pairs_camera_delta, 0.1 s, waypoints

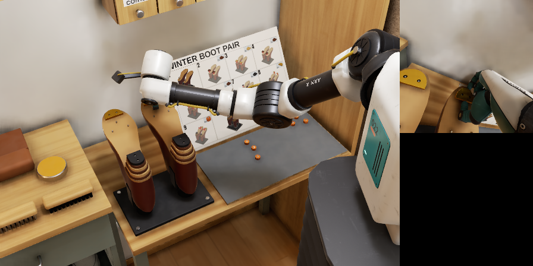R -138 -92 1496, 5 73 68, -24 -65 72, 19, tips 16 23 106, 17 70 107, 7 44 64, -10 43 57, -21 41 52. Base. Camera 1912, -4 -73 -68

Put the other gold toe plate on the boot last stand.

position x=+0 y=-1 z=-2 rotation rx=+0.2 ry=-0.3 rz=+0.0 grip=+1 thumb thumb_x=+0 thumb_y=+0 thumb_z=+0 index index_x=+0 index_y=+1 index_z=+0 middle middle_x=+0 middle_y=+0 middle_z=+0 ring ring_x=+0 ring_y=+0 ring_z=-1 little little_x=+0 little_y=+0 little_z=+0 | base forward=+0 left=+0 turn_left=+0.0
